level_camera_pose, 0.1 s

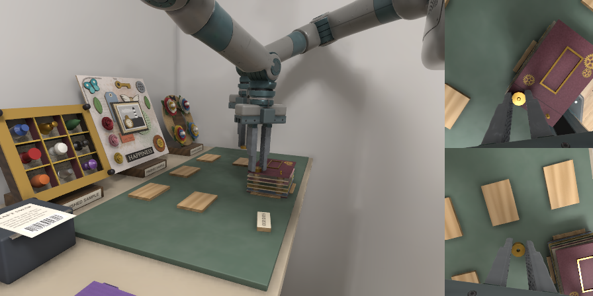R 84 191 920, -1 100 0, 72 0 -69, 23. L 101 209 717, 0 100 0, 93 0 37, 22. Base. Camera 295, 1 22 98, 100 -3 0
R521548480499600500572500431023 L525552429500600500593500537022 B500500500

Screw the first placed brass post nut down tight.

R521548480499600500572500431015 L525552429500600500589500545014
